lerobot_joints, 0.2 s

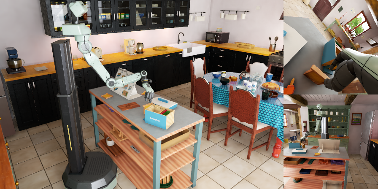R joints -21 24 77 -43 -102 64, 628 65 132, -19 -18 -97, 56 -83 5, 23, tips 19 27 148, 20 85 150, 8 53 89, -13 49 79. Torso joints 822. Base. Camera 554 -1878 1007, 1 92 -39, 100 -1 -1
{"j1.pos": -21.5, "j2.pos": 24.3, "j3.pos": 77.2, "j4.pos": -43.2, "j5.pos": -102.1, "j6.pos": 63.6, "grip.pos": 20, "thumb_x.pos": 19.1, "thumb_y.pos": 27.0, "thumb_z.pos": 148.4, "index_x.pos": 19.7, "index_y.pos": 84.8, "index_z.pos": 149.6, "middle_x.pos": 7.9, "middle_y.pos": 52.9, "middle_z.pos": 89.1, "ring_x.pos": -13.3, "ring_y.pos": 48.8, "ring_z.pos": 79.2, "t1.pos": 822.2, "forward.pos": 0.0, "left.pos": 0.0, "turn_left.pos": 0.0}

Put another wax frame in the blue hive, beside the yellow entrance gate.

{"j1.pos": -21.4, "j2.pos": 24.2, "j3.pos": 77.3, "j4.pos": -43.0, "j5.pos": -102.1, "j6.pos": 63.6, "grip.pos": 20, "thumb_x.pos": 18.9, "thumb_y.pos": 26.7, "thumb_z.pos": 148.4, "index_x.pos": 19.3, "index_y.pos": 85.1, "index_z.pos": 149.6, "middle_x.pos": 7.8, "middle_y.pos": 52.7, "middle_z.pos": 88.6, "ring_x.pos": -13.3, "ring_y.pos": 48.9, "ring_z.pos": 78.9, "t1.pos": 822.2, "forward.pos": -0.1, "left.pos": 0.0, "turn_left.pos": 0.0}
